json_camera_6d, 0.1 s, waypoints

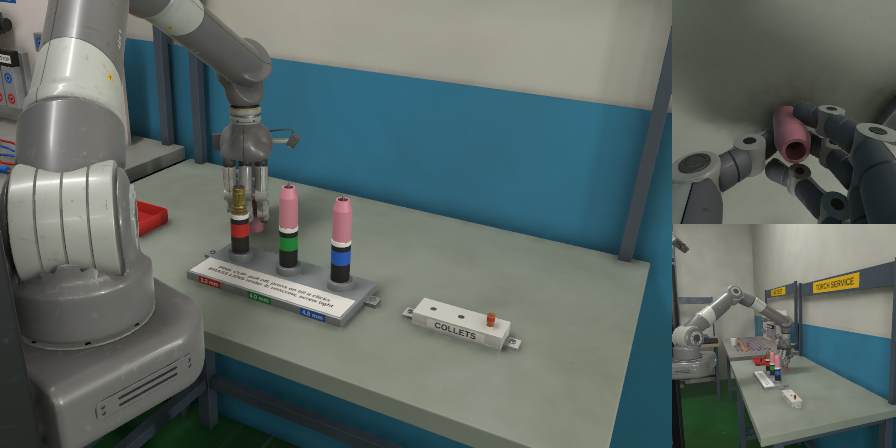R -172 -30 1333, 0 94 33, 2 33 -94, 17, tips 0 -16 173, 30 17 178, 0 24 179, -30 -7 170. Camera 570, 3 -91 -41
{"arm": {"position": [-0.172, -0.030, 1.333], "rotation": [1.000, -0.005, 0.019, 0.020, 0.331, -0.944], "gripper": 0.017, "thumb": [0.000, -0.016, 0.173], "index": [0.030, 0.017, 0.178], "middle": [0.000, 0.024, 0.179], "ring": [-0.030, -0.007, 0.170]}}

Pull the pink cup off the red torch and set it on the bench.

{"arm": {"position": [-0.172, -0.029, 1.334], "rotation": [1.000, -0.003, 0.021, 0.021, 0.339, -0.941], "gripper": 0.005, "thumb": [0.000, -0.016, 0.173], "index": [0.030, 0.017, 0.178], "middle": [0.000, 0.024, 0.179], "ring": [-0.030, -0.007, 0.170]}}
